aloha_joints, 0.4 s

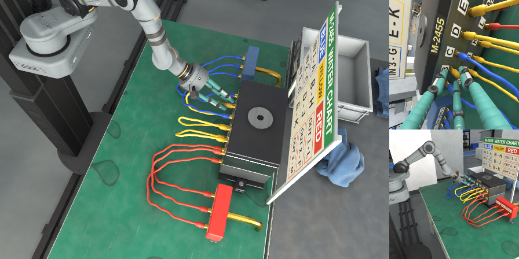R joints -53 72 53 106 -16 -40 -128, 742 5 158, 81 -1 -58, -30 -86 -41, 36. Torso joints 833. Base. Camera 717 -647 1081, -6 48 -88, 97 23 6
[-0.932, 1.261, 0.924, 1.848, -0.280, -0.704, -2.237, 0.28, 0.833, 0.000, 0.000, 0.000]

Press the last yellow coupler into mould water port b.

[-0.980, 1.356, 0.740, 2.037, -0.337, -0.720, -2.212, 0.28, 0.833, 0.000, 0.000, 0.000]
